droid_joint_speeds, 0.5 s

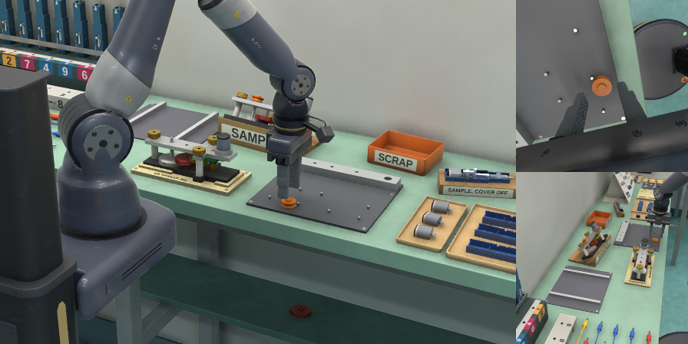R joints 41 33 106 0 42 48, 340 -247 42, 0 0 -100, -100 -1 0, 43. Torso joints 561. Base. Camera -1055 -851 782, 82 39 -42, 44 -90 1

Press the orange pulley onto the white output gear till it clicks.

[0.01, 0.01, 0.00, 0.00, -0.02, 0.00, 0.61, 0.000, 0.000, 0.000, 0.000]
